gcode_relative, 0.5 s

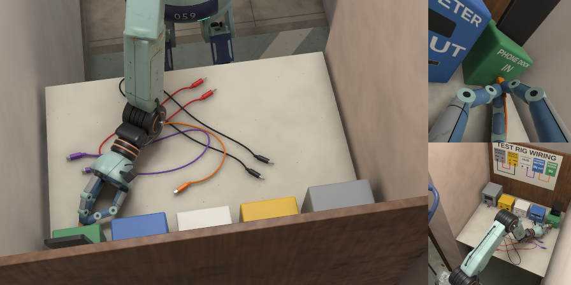R 625 -297 42, 78 -59 -21, -55 -81 20, 0, tips 0 -4 144, 9 4 146, -10 3 147. Base. Camera 1126 -98 1328, -44 6 -90, 16 99 -1

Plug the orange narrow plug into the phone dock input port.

G91 G1 X-2.7 Y-0.3 Z-0.6
